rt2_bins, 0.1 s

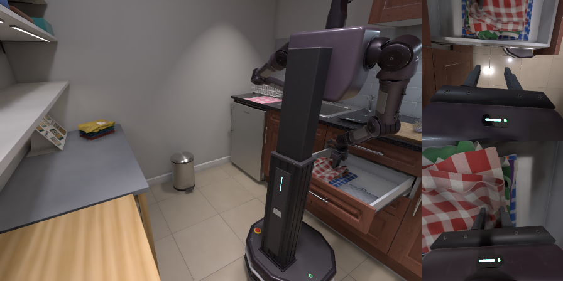R 426 10 669, 17 12 -98, 98 -13 16, 30. L 376 259 852, -4 -30 -95, -99 13 0, 54. Base. Camera -905 -472 1356, 53 76 -39, 82 -58 -2

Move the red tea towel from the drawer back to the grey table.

0 130 128 128 129 130 128 146 128 128 128 128 128 128 129 128 128 128
